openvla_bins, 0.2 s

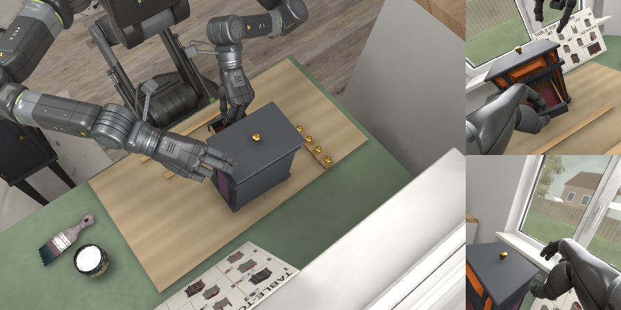R -34 15 877, 60 33 73, 71 20 -67, 60, tips 15 9 125, 24 84 125, 7 84 126, -10 40 66, -22 39 59. L -18 -100 1093, -21 62 75, -51 -73 46, 2, tips 15 -39 124, 22 -55 125, 8 -56 125, -10 -41 57, -21 -38 54. Base. Camera 1887, 1 -43 -90

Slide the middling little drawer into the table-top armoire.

128 128 128 128 128 128 160 128 128 128 128 128 128 128 128 128 128 128 128 128 128 128 129 135 123 132 123 124 0 128 128 128 128 128 128 128 128 128 128 128 128 128 128 128 128 128 128
